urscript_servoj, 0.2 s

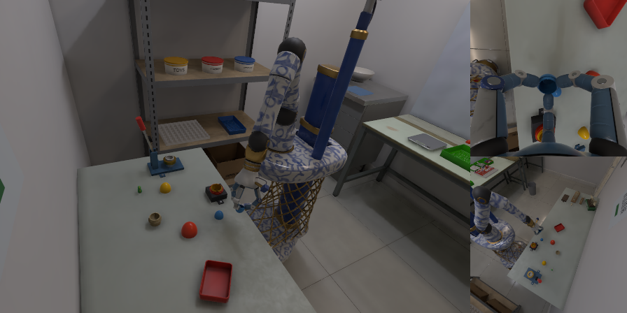R joints -39 24 -2 126 9 6 54, 427 285 860, 32 25 -91, 88 -45 18, 29, tips 0 -24 133, 19 10 132, -19 10 132. Torso joints 498. Base. Camera 808 829 1527, -43 -71 -56, -88 46 11
servoj([-0.6882, 0.4140, -0.0341, 2.2047, 0.1656, 0.1040, 0.9354])
rq_move(203)
set_thumb([0.000, -0.024, 0.133])
set_index([0.019, 0.010, 0.132])
set_middle([-0.019, 0.010, 0.132])
set_torso([0.498])
set_base([0.000, 0.000, 0.0000])

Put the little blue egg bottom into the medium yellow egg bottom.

servoj([-0.5944, 0.3616, -0.0469, 2.2932, 0.1813, 0.0891, 0.9231])
rq_move(230)
set_thumb([0.000, -0.020, 0.130])
set_index([0.012, 0.006, 0.128])
set_middle([-0.012, 0.007, 0.128])
